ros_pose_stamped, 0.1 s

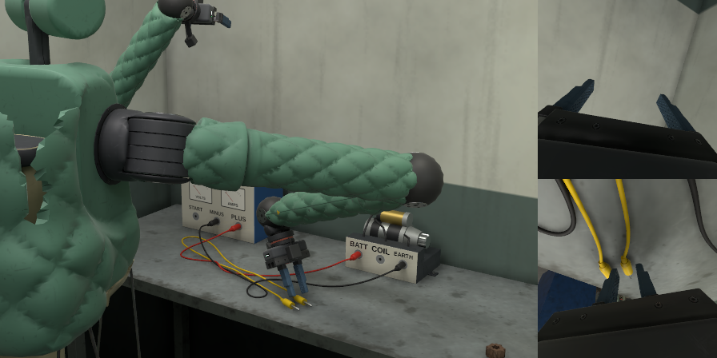R 570 -373 31, -28 -41 -86, 82 -57 0, 30. L 847 -19 674, 95 -2 -32, 2 100 0, 110. Base. Camera -1237 -912 867, 91 31 -28, 32 -95 0
right_pose: {position: {x: 0.5701, y: -0.3734, z: 0.0314}, orientation: {x: 0.855, y: 0.449, z: -0.230, w: 0.121}}
right_gripper: {position: 0.0301}
left_pose: {position: {x: 0.8472, y: -0.0186, z: 0.6738}, orientation: {x: 0.008, y: 0.811, z: -0.005, w: 0.585}}
left_gripper: {position: 0.1100}
base: {forward: 0.0000, left: 0.0000, turn_left: 0.000}

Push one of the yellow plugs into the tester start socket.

right_pose: {position: {x: 0.5654, y: -0.3796, z: 0.0189}, orientation: {x: 0.854, y: 0.450, z: -0.229, w: 0.122}}
left_pose: {position: {x: 0.8473, y: -0.0183, z: 0.6738}, orientation: {x: 0.008, y: 0.811, z: -0.005, w: 0.585}}
base: {forward: 0.0001, left: 0.0000, turn_left: 0.000}
